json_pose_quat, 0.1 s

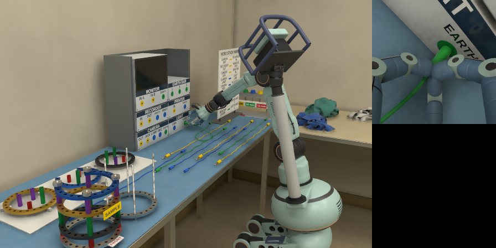R 596 -87 35, 75 12 -65, 28 -95 14, 0, tips 0 -9 134, 4 3 131, -9 6 134. Base. Camera -363 1648 606, 47 -84 -28, -87 -49 0
{"arm": {"position": [0.596, -0.087, 0.035], "rotation": [0.005, 0.893, 0.157, 0.421], "gripper": 0.000, "thumb": [0.000, -0.009, 0.134], "index": [0.004, 0.003, 0.131], "middle": [-0.009, 0.006, 0.134]}, "base": [0.000, 0.000, 0.000]}

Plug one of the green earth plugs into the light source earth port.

{"arm": {"position": [0.593, -0.088, 0.038], "thumb": [0.000, -0.011, 0.131], "index": [0.008, 0.004, 0.130], "middle": [-0.008, 0.004, 0.129]}}
